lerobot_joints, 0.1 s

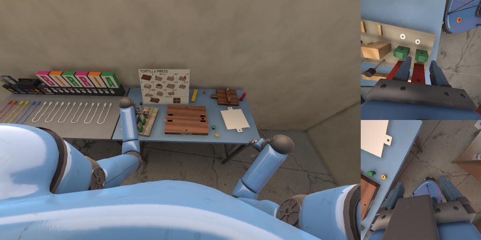R joints 29 -4 130 0 -113 11, 382 -381 200, 21 -11 -97, -64 -77 -5, 94. L joints 22 15 94 0 -108 66, 489 380 122, 0 0 -100, -100 3 0, 48. Torso joints 808. Base. Camera 99 11 870, 53 8 -84, 16 -99 0
{"right_j1.pos": 28.9, "right_j2.pos": -3.8, "right_j3.pos": 130.3, "right_j4.pos": 0.1, "right_j5.pos": -112.6, "right_j6.pos": 11.3, "right_grip.pos": 100, "left_j1.pos": 22.0, "left_j2.pos": 14.7, "left_j3.pos": 93.8, "left_j4.pos": 0.0, "left_j5.pos": -108.5, "left_j6.pos": 66.3, "left_grip.pos": 51, "t1.pos": 807.6, "forward.pos": 0.0, "left.pos": 0.0, "turn_left.pos": 0.0}

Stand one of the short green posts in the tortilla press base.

{"right_j1.pos": 28.9, "right_j2.pos": -3.8, "right_j3.pos": 130.3, "right_j4.pos": 0.1, "right_j5.pos": -112.6, "right_j6.pos": 11.3, "right_grip.pos": 100, "left_j1.pos": 22.1, "left_j2.pos": 13.9, "left_j3.pos": 91.0, "left_j4.pos": 0.0, "left_j5.pos": -104.9, "left_j6.pos": 66.1, "left_grip.pos": 51, "t1.pos": 807.6, "forward.pos": 0.0, "left.pos": 0.0, "turn_left.pos": 0.0}
